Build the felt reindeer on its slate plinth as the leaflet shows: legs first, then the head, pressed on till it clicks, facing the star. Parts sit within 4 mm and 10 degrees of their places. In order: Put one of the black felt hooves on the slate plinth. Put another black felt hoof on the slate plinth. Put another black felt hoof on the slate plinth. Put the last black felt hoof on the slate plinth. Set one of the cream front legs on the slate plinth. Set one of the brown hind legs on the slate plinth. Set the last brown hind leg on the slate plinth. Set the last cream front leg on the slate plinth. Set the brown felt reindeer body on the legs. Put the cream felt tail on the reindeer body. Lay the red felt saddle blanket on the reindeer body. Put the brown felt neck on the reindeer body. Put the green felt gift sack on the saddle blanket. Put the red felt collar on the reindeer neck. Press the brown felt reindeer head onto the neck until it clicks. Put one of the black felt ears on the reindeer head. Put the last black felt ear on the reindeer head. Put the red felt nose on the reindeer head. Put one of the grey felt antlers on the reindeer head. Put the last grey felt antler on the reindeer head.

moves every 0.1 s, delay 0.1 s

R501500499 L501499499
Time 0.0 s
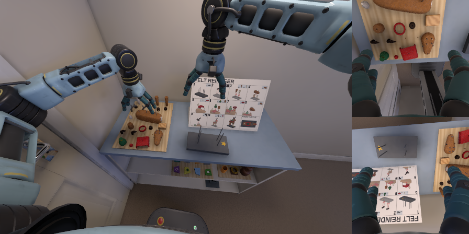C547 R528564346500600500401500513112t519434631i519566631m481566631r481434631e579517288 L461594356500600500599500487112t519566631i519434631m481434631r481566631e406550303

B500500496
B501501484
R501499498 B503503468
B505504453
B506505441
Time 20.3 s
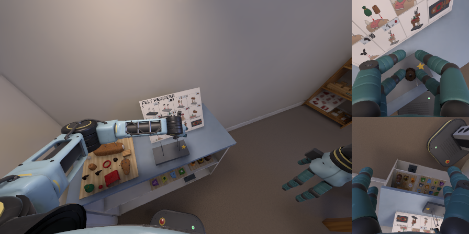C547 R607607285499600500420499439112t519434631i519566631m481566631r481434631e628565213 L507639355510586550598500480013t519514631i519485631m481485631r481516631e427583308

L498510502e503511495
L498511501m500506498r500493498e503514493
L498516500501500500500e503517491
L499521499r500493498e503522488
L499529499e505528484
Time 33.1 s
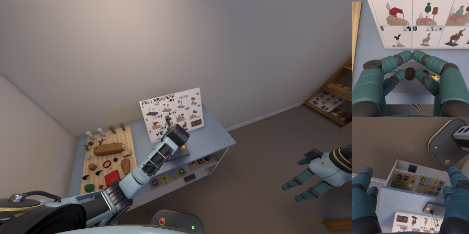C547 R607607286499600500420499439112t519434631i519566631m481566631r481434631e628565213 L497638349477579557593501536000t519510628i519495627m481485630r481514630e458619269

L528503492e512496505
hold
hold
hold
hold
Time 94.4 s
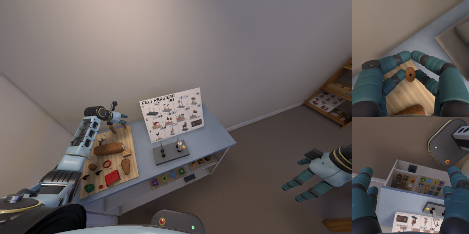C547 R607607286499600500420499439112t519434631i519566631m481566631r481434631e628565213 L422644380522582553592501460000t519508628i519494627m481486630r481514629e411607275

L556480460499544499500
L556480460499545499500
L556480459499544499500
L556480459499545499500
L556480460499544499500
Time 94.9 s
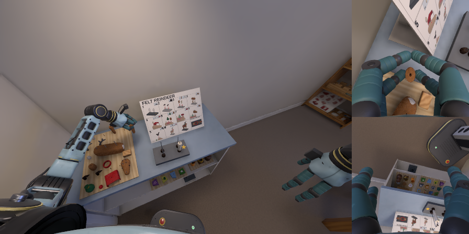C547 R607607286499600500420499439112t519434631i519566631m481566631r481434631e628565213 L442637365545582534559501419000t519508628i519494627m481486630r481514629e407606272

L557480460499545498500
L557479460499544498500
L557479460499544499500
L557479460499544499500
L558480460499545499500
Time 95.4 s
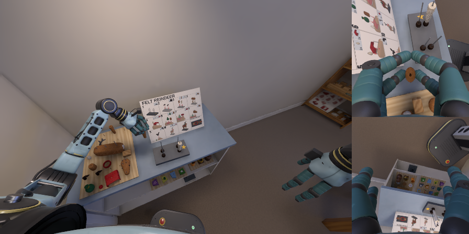C547 R607607286499600500420499439112t519434631i519566631m481566631r481434631e628565213 L465629350557582503504500400000t519508628i519494627m481486630r481514629e410605279

L557479461499544499500e522493532
L556481462499543499500e519486535
L545488469499535499500e512484530
L532497477499526499500e510488521
L517501486
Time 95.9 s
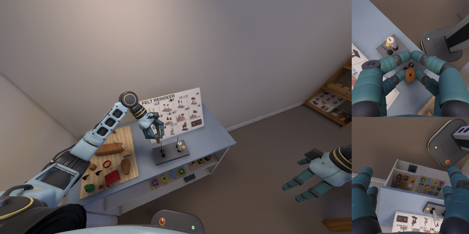C547 R607607285499600500420499439112t519434631i519566631m481566631r481434631e628565213 L485623336550582473454499411000t519508628i519494627m481486630r481514629e416600290

hold
hold
L500500498500501500500
hold
hold
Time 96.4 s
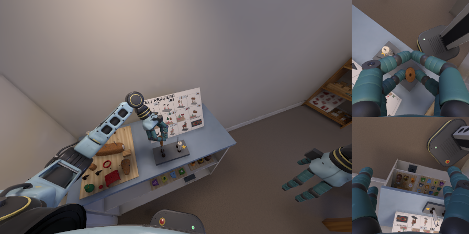C547 R607607285499600500420499439112t519434631i519566631m481566631r481434631e628565213 L487624334549582470449499414000t519508628i519494627m481486630r481514629e417600291

L499504498
L499508498501500499500
L498511498
L499511498
L499513499
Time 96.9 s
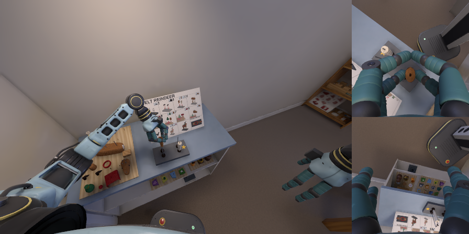C547 R607607285499600500420499439112t519434631i519566631m481566631r481434631e628565213 L487627334549582470448500414000t519508628i519494627m481486630r481514629e417601290

L499516499
L499524499
L499531499
L499537499
L499540499
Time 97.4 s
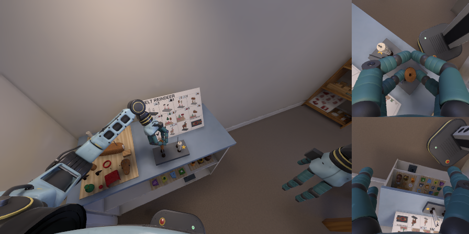C547 R607607285499600500420499439112t519434631i519566631m481566631r481434631e628565213 L487637334550581470448500414000t519508628i519494627m481486630r481514629e417603288

L499540499
L499537499
L499531499
L499522499
L499513499500500500500
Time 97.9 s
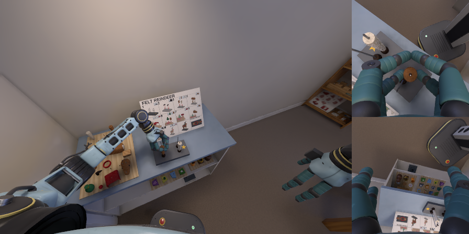C547 R607607285499600500420499439112t519434631i519566631m481566631r481434631e628565213 L487650334550581470448500414000t519508628i519494627m481484630r481516630e419606286

hold
hold
Lm500513495
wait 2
Lt500501500i500499500m500511496r500489496
Lt500507501i500493502m500504498r500496498
Lt500513503i500486504m500496500r500504501
Lt500514503i500484504m500494501r500506501
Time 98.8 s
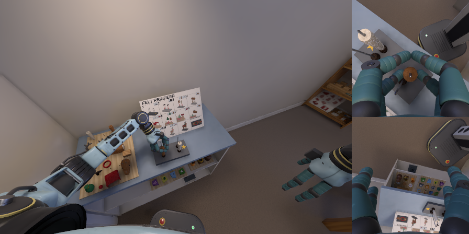C547 R607607286499600500420499439112t519434631i519566631m481566631r481434631e628565213 L487652334549581470448500414005t519512629i519490628m481483630r481518630e419606285

Lt500509502m500493501r500507501
Lm500495501r500504501
Lm500498500r500502500
hold
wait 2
L497489501t500503500i500497500m500498500r500502500
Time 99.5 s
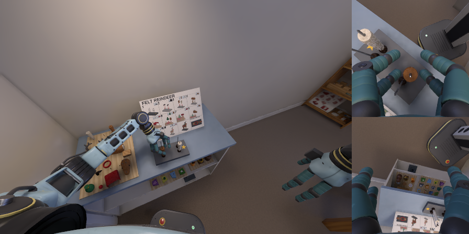C547 R607607285499600500420499439112t519434631i519566631m481566631r481434631e628565213 L487652334550581470448500414030t519523631i519477631m481476631r481524631e419606285

L493478503
L487464507501499500500i500498500m500498500
L482457512500496500500
L472461521500489501500
L464471531500481501500
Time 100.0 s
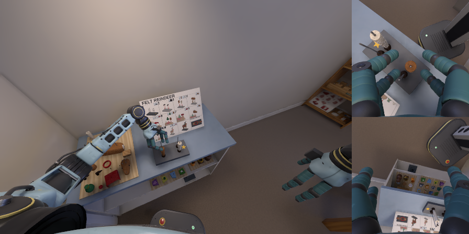C547 R607607286499600500420499439112t519434631i519566631m481566631r481434631e628565213 L480639339551582473454500411036t519526631i519474631m481474631r481526631e416602287

L456485539501473502500
L452496544501468503500
L449502545501465503500
L447505544501464503500
L445506542501463504500
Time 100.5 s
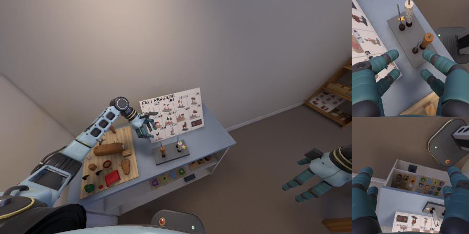C547 R607607285499600500420499439112t519434631i519566631m481566631r481434631e628565213 L462637356555584497496499400036t519526631i519474631m481474631r481526631e409599285

L444507540500463504500
L441507537500462504500
L440507535500462504500
L438507531500462504500
L437507528499462504500
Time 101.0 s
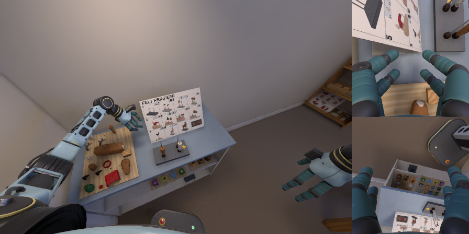C547 R607607285499600500420499439112t519434631i519566631m481566631r481434631e628565213 L441640370547586520540499408036t519526631i519474631m481474631r481526631e405597283

L436507525499462504500
L435506523498462504500
L434506520498463503500
L433506517498463503500
L432506514498463503500
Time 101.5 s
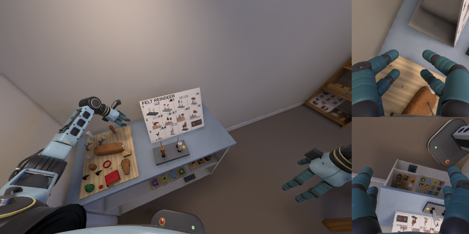C547 R607607285499600500420499439112t519434631i519566631m481566631r481434631e628565213 L415642379529589536579498439036t519526631i519474631m481474631r481526631e403595283

L433508512498464503500
L439514510498467503500
L448522508498472503500
L465528505498481502500
L481530502
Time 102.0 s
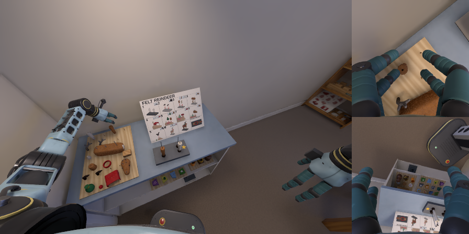C547 R607607286499600500420499439112t519434631i519566631m481566631r481434631e629565213 L392648384511590541597499477036t519526631i519474631m481474631r481526631e404592287

L493523500
hold
hold
L501501499
hold
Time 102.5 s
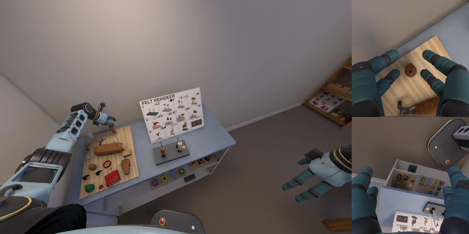C547 R607607285499600500420499439112t519434631i519566631m481566631r481434631e628565213 L390654384509591541598499480036t519526631i519474631m481474631r481526631e406593288

hold
hold
L500505499501500501500
L500512499501499501500
L500517499
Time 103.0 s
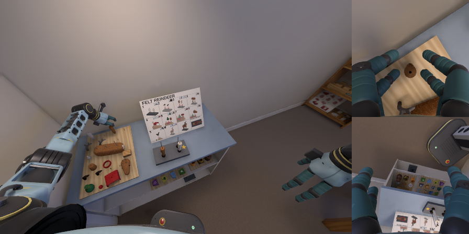C547 R607607285499600500420499439112t519434631i519566631m481566631r481434631e628565213 L390656384508591542598500481036t519526631i519474631m481474631r481526631e406594288

L500517499
L500512499
hold
hold
hold
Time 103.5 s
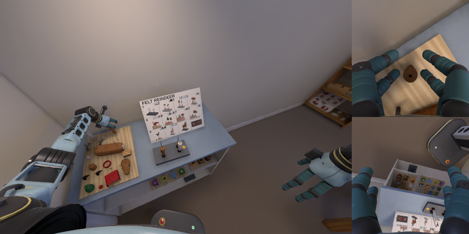C547 R607607285499600500420499439112t519434631i519566631m481566631r481434631e628565213 L390660384507590542598501481036t519526631i519474631m481474631r481526631e408594289

hold
Lt500488500i500512500m500512500r500489500
Lt500497499i500505499m500505499r500495499
Lt500496500i500504500m500504500r500496500
Lt500495500i500505500m500505500r500495500
Lt500496500i500504500m500504500r500496500
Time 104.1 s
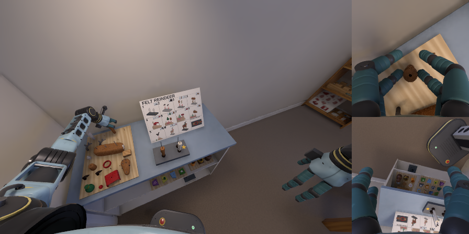C547 R607607285499600500420499439112t519434631i519566631m481566631r481434631e628565213 L390660384507590542598501481022t519519631i519481631m481481631r481519631e408594289

Lt500495500i500505500m500505500r500495500
Lt500498499i500503498m500505498r500496498
Lt500495498i500508497m500510496r500490496
Lt500493497i500512495m500515494r500485494
Li500510496r500486495
hold
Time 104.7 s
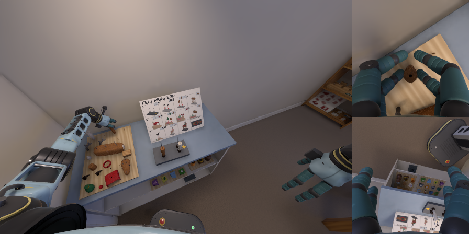C547 R607607285499600500420499439112t519434631i519566631m481566631r481434631e628565213 L390660384507590542598501481001t519510629i519493628m481484631r481516630e408594289

Lt500499499i500502499m500513495
L500493499
L500482499
L501468499
L503454499e483491492
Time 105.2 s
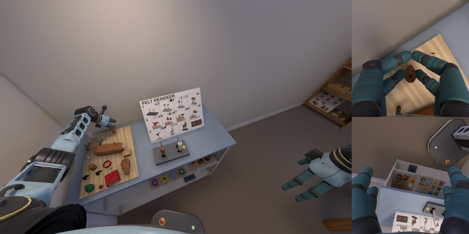C547 R607607285499600500420499439112t519434631i519566631m481566631r481434631e628565213 L391656384507590542598501481000t519509628i519495627m481485630r481515630e406594288

L511449498e482490490
L524449497500499499500
L541458496
L555469494500498499500
L565479493500497500500
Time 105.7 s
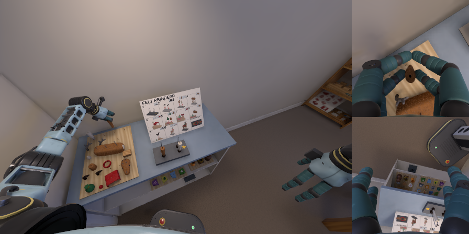C547 R607607286499600500420499439112t519434631i519566631m481566631r481434631e629565213 L398640384507590542598501482000t519509628i519495626m481486630r481514630e401592284

L570484491499497499500
L571486489500497499500r500490496
L571487485500497499500
L569488481500497499500
L568487478500496499500
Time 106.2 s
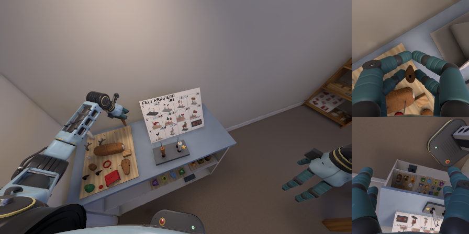C547 R607607285499600500420499439112t519434631i519566631m481566631r481434631e628565213 L425634380505590543599501487000t519509628i519495626m481486630r481514630e405597283

L567487475e516511504
L566487471500496500500e517511505
L564487468
L562487464500497500500
L559487461499497499500
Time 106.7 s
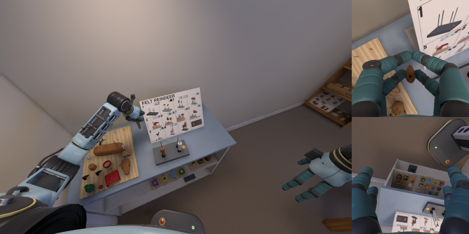C547 R607607285499600500420499439112t519434631i519566631m481566631r481434631e628565213 L451629370503590543600501492000t519509628i519495626m481486630r481514630e411602284

L558488457499496499500
L556488455
L554488454500497500500
L547492459500497500500e525509504
L536499468
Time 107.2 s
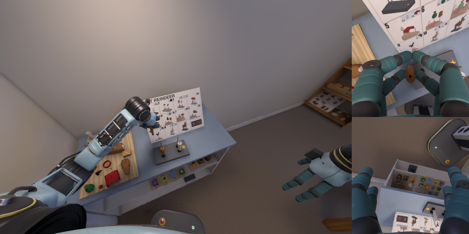C547 R607607286499600500420499439112t519434631i519566631m481566631r481434631e628565213 L474624354501590543600501496000t519509628i519495626m481486630r481514630e421607285

L523503479
L512504488
hold
hold
hold
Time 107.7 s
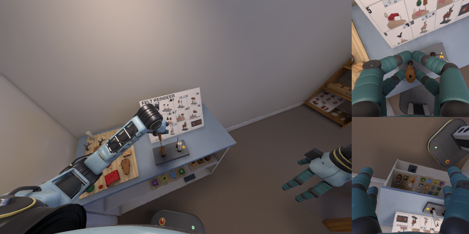C547 R607607286499600500420499439112t519434631i519566631m481566631r481434631e628565213 L482624347500590543600501498000t519509628i519495626m481486630r481514630e424608285

hold
hold
hold
L498500499
L497500500
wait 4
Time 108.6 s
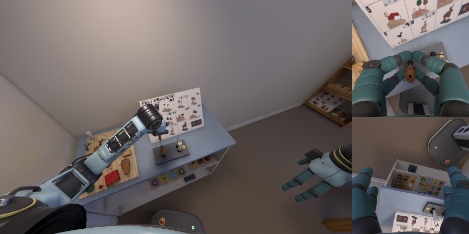C547 R607607286499600500420499439112t519434631i519566631m481566631r481434631e628565213 L481625347500590543600501498000t519509628i519495626m481486630r481514630e424608285

L499504499499499500500
L499507499
L499510499498499500500
L499511500
L499513500
L499517499
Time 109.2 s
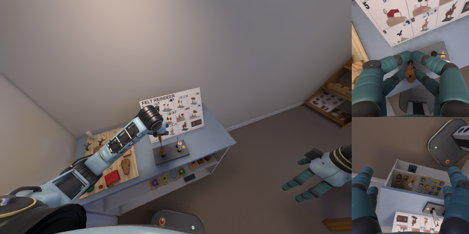C547 R607607286499600500420499439112t519434631i519566631m481566631r481434631e628565213 L481628347500591541600501499000t519509628i519495626m481486630r481514630e424609284

L499524499
L498532499
L498537499
L499539498
L499539498e495504489
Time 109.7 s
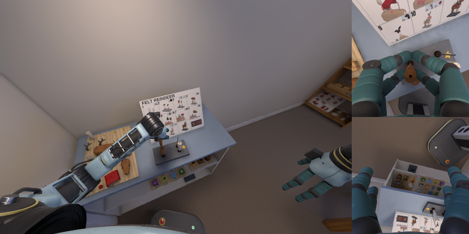C547 R607607286499600500420499439112t519434631i519566631m481566631r481434631e628565213 L481642347500591541600501499000t519509628i519495626m481485630r481515630e423611280

L499536498
L498530499
L499522499
L499512499
hold
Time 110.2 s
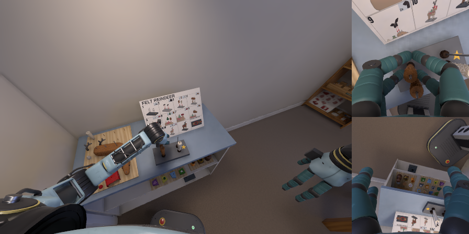C547 R607607286499600500420499439112t519434631i519566631m481566631r481434631e628565213 L481652347500591541600501499000t519509628i519495626m481484631r481517631e423612277

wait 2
L499500499
hold
Li500501500
Lt500503501i500496501m500509497r500491497
Lt500509502i500488503m500500499r500500499
Lt500513503i500483504m500494500r500506500
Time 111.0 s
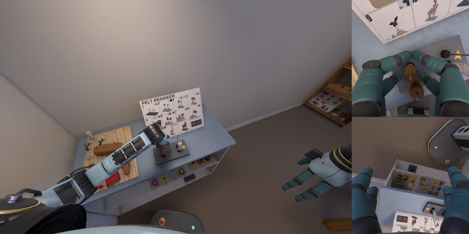C547 R607607286499600500420499439112t519434631i519566631m481566631r481434631e628565213 L481652347500591541600501499005t519512629i519491628m481482631r481518631e422613277

Lt500511502i500485503m500494500r500506500
Li500491502m500494500r500506500
Lm500497501r500503501
Lm500499500
hold
Lr500499500
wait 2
Le494494506
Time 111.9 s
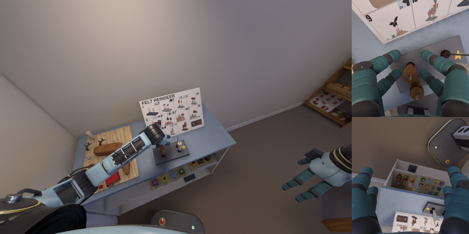C547 R607607286499600500420499439112t519434631i519566631m481566631r481434631e628565213 L481652347500591541600501499030t519523631i519477631m481476631r481524631e422613277

L500499500e486485517
Le479474526
Le477468532
L498500499e478464532
Le481462532
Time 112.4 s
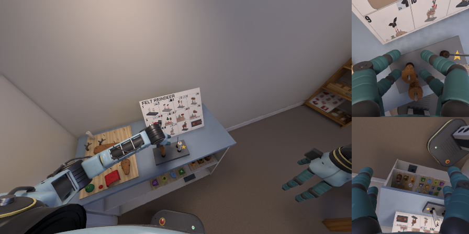C547 R607607286499600500420499439112t519434631i519566631m481566631r481434631e628565213 L482652347500591542600501499030t519523631i519477631m481476631r481524631e416604286

Le486467526
L497500499
hold
hold
hold
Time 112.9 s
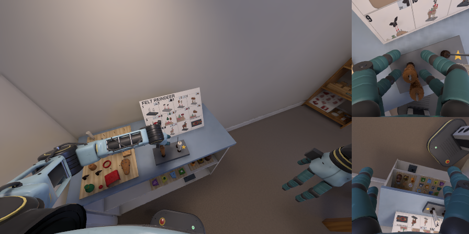C547 R607607285499600500420499439112t519434631i519566631m481566631r481434631e628565213 L481652347500591541600501499030t519523631i519477631m481476631r481524631e412596292

hold
L499488499t500503500i500497500m500498500r500502500
L498476500
L490465504501499500500r500502500
L478463509501497500500e484482503
L462473516502494500500e477480497
